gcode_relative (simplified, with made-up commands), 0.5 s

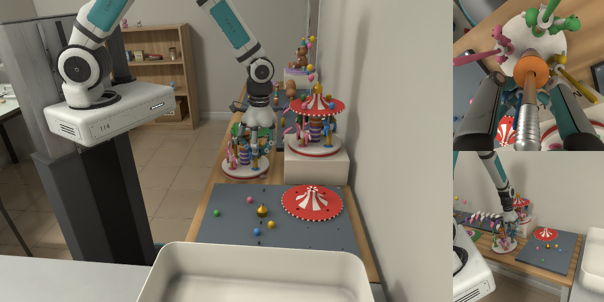R 422 295 69, -3 -4 -100, 81 58 -4, 30, tips 0 -27 146, 18 -7 146, 14 20 146, -11 14 146, -24 -6 146. Base. Camera 908 -453 533, -56 68 -46, 79 61 -7

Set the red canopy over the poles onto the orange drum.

G91 G1 X-0.2 Y-0.4 Z17.7 A0.0 B0.0 C0.0 S39.7
M100 (thumb) 0.0 2.3 1.0
M100 (index) 2.4 -1.1 0.5
M100 (middle) -0.2 -1.6 1.1
M100 (ring) -3.3 3.9 -0.1
M100 (little) 2.1 0.1 0.7
